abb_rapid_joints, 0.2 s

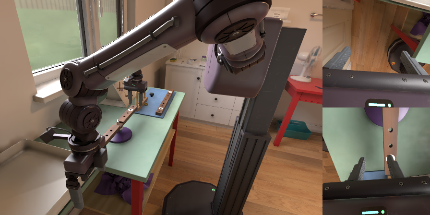R joints 101 22 -117 99 -66 6 81, 462 -78 139, 0 0 -100, 100 -10 0, 47. L joints -37 118 8 100 -55 16 117, 424 464 155, 0 0 -100, 0 -100 0, 110. Torso joints 769. Base. Camera 212 782 568, 11 -89 -45, -98 -16 7
T_ROB_R: MoveAbsJ [101.1,22.4,-116.7,99.0,-66.0,6.3,81.2], vmax, fine, tool0;
T_ROB_R: g_MoveTo 46.8;
T_ROB_L: MoveAbsJ [-37.5,117.8,8.5,99.9,-54.6,16.2,116.5], vmax, fine, tool0;
T_ROB_L: g_MoveTo 110.0;
Set_torso [769.2];
Set_base [0.0,0.0,0.0];

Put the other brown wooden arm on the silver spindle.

T_ROB_R: MoveAbsJ [103.9,30.9,-120.2,106.9,-64.5,4.6,79.0], vmax, fine, tool0;
T_ROB_L: MoveAbsJ [-37.1,117.8,8.4,100.0,-54.8,16.3,116.4], vmax, fine, tool0;
Set_torso [767.4];
Set_base [0.0,0.1,0.0];
